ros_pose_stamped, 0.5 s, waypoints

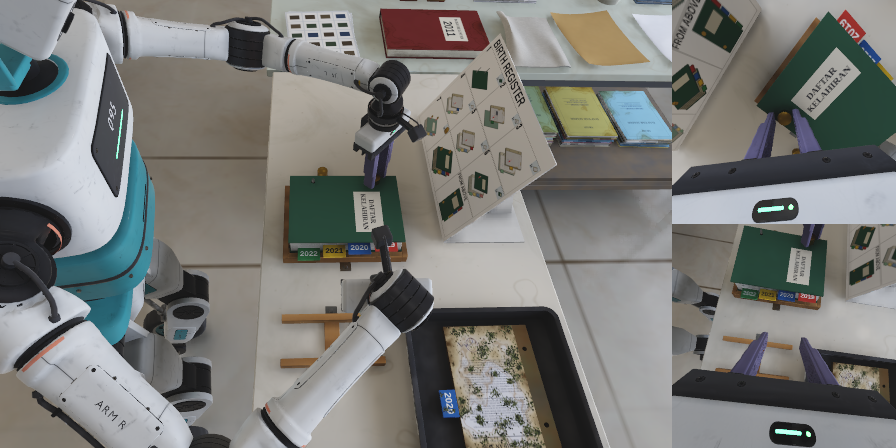R 509 -179 923, 7 50 -87, 99 -14 0, 60. L 593 125 871, 1 0 -100, -77 -63 -1, 33. Base. Camera 346 -534 1656, 14 56 -81, 98 -18 5
right_pose: {position: {x: 0.5093, y: -0.1789, z: 0.9235}, orientation: {x: -0.729, y: -0.634, z: -0.194, w: 0.171}}
right_gripper: {position: 0.0596}
left_pose: {position: {x: 0.5929, y: 0.1255, z: 0.8706}, orientation: {x: -0.904, y: 0.427, z: -0.006, w: 0.002}}
left_gripper: {position: 0.0330}
base: {forward: 0.0000, left: 0.0000, turn_left: 0.000}

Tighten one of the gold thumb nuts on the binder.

right_pose: {position: {x: 0.5093, y: -0.1789, z: 0.9237}, orientation: {x: -0.729, y: -0.634, z: -0.194, w: 0.171}}
left_pose: {position: {x: 0.5927, y: 0.1256, z: 0.8708}, orientation: {x: -0.995, y: -0.103, z: -0.003, w: -0.001}}
